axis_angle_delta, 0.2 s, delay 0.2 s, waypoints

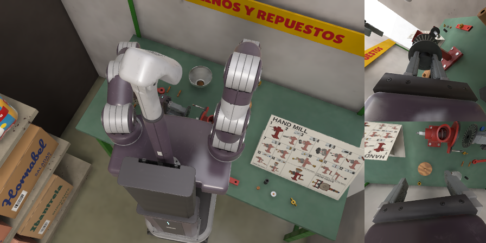R 312 -215 382, 0 0 -100, 0 100 0, 94. L 256 12 160, -25 -97 -1, -36 10 -93, 31. Base. Camera -366 -153 1515, 39 11 -91, 18 -98 -4

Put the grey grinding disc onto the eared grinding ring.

right position: 0.0 -0.1 0.0; rotation: 0.42 0.84 0.35 0.3
left position: -1.0 -3.6 0.2; rotation: 0.21 0.98 -0.02 11.3; gripper: 0.0
base: 0.0 0.0 0.0
